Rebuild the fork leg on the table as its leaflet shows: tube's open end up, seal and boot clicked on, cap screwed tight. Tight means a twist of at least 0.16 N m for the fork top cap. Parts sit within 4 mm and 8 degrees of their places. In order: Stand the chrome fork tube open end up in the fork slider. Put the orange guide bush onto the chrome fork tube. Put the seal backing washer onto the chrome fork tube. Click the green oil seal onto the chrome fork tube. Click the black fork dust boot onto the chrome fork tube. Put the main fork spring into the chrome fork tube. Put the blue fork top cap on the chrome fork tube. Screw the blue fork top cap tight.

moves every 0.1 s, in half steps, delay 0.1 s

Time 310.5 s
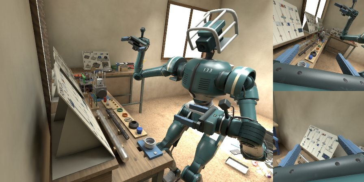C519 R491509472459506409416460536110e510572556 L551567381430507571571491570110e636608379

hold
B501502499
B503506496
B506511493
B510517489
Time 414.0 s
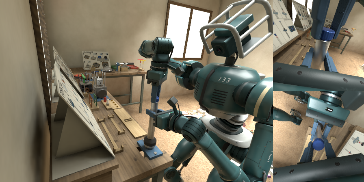C519 R524561390500600500447500415030e517514465 L521575396446514583584500555030e607617342

R500500500498616501500e516470504
R500500500499616502500
R500500500499616502500
R500500500499616502500
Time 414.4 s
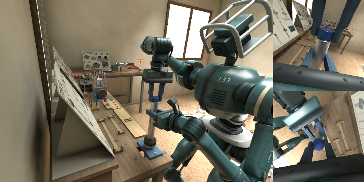C519 R524561390501600500404501473030e520508465 L521575396446514583584500555030e607617342

R500500500499616502500e521468500
R500500500501616502500
R498500501501616502500
R498500501501616502500e529466498
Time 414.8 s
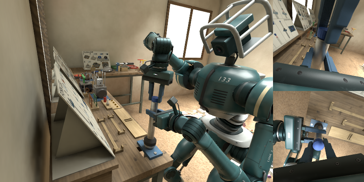C519 R524561390501600500421501561030e523503465 L521575396446514583584500555030e607616342

R499500502501616502500
R501500502501616502500
R499500502501616502500
R498500501502616501500
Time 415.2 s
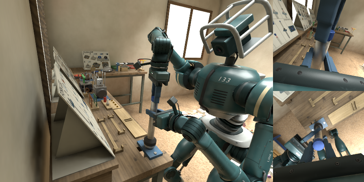C519 R524561390501600499483501598030e529496465 L521575396446514583584500555030e607617342

R498500501502616501500e540466486
R499500502501616502500
R499500502501610502500
R499498502502568501500
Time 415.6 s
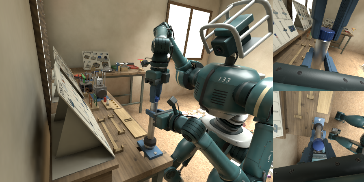C519 R524561390501600499570500572030e536490463 L520576396446514583584500555030e606616342

R499498502502526501500
hold
hold
R500500500500500500500
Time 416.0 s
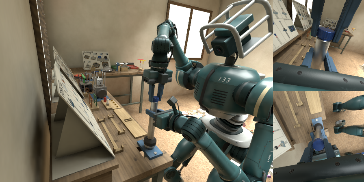C519 R524561390500600500588500547030e540488462 L520576396446514583584500555030e606616342

hold
hold
hold
R499500502500452500514
R499500502502406499500
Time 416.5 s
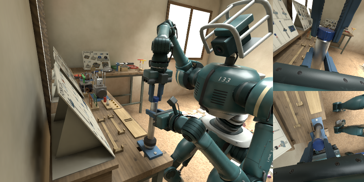C519 R524561390500600500588500547030e540488462 L520576396446514583584500555030e607616342

R500500500502384499500
R499498498500384500500
R502498499500384500500
R500500500500384500500e471528507
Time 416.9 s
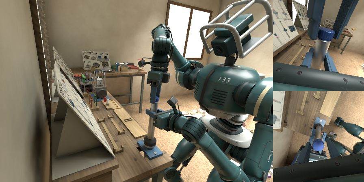C519 R524561390500600500534500594044e532493464 L521575396446514583584500555030e607617342

R500502500500384500500
R502500499499384498500
R502500499501384498500
R500500500502386499500e479528500
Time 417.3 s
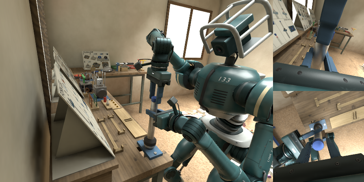C519 R524561390500600500452500588044e526500466 L521575396446514583584500555030e607616342

R500500500500384500500
R500500500500384500500
R500500500502384499500
R501500498502384499500e486524496
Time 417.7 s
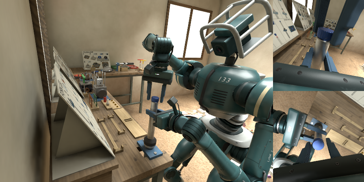C519 R524560390500600500403500523044e521506466 L521575396446514583584500555030e607617342

R499500498499384498500
R500500500499384498500
R500500500502386499500
R502500499502384499500e490520495
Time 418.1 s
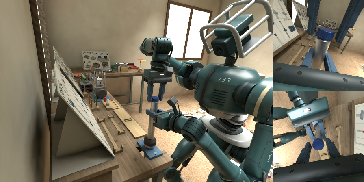C519 R524560390500600499418500443044e518512465 L521575396446514583584500555030e607617342

R502500499502384499500
R500500500500384500500
R500500500499384498500
R500500500502384499500
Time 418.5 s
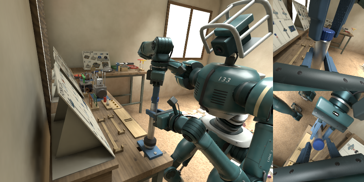C519 R524560390500600500487500401044e515517464 L521575396446514583584500555030e607616342

R500500500502384499500e494518494
R501500498502384499500
R500498500502384499500
R500500500500392500500
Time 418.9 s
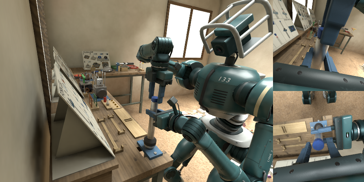C519 R524560390500600500565500424044e514522463 L521575396446514583584500555030e607616342

R500500500500432500500
R500500500500474500500
hold
hold
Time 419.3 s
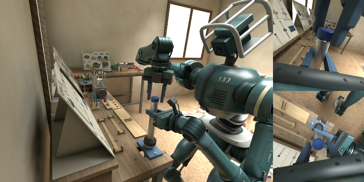C519 R524560390500600500594500466044e513525462 L521575396446514583584500555030e607616342

R500500500500548500481
R500500500500594500500e506480506
R500500500498614501500
R502500499498616501500
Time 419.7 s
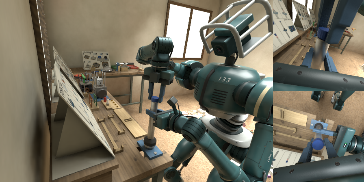C519 R524560390500600500578500438032e513523462 L521575396446514583584500555030e607616342

R502500499498616501500
R502500499498616501500e511472507
R502500499498614501500
R502500499498614501500
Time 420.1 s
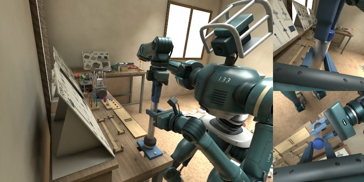C519 R524560390500600500506500400030e515518464 L521575396446514583584500555030e607617342

R502500499498616501500
R502500499498616501500e512474505
R500500500498616501500
R500500500499616502500
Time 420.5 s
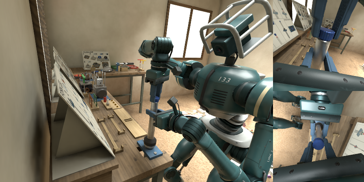C519 R524560390500600500430500428030e517513465 L521575396446514583584500555030e607617342

R500500500499616502500e518470503
R500500500499616502500
R500500500499616502500
R498500501499616502500
